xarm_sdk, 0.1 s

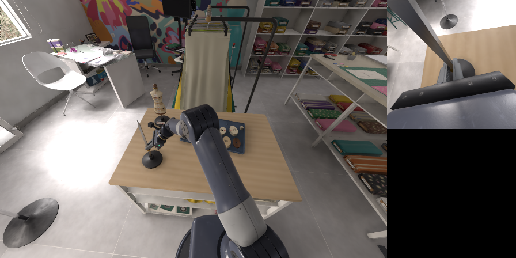R 482 478 886, -18 72 -67, 97 24 -1, 10. Base. Head 6 45. Camera 22 163 1534, 70 7 -71, 10 -100 0
arm.set_servo_cartesian([482.3, 477.6, 885.5, -179.0, -48.2, 103.1])
arm.set_gripper_position(74)
base.move(0.0, 0.0, 0.0)
head.move(5.6, 45.5)

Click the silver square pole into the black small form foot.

arm.set_servo_cartesian([482.1, 477.4, 878.0, -179.0, -48.2, 103.0])
arm.set_gripper_position(1)
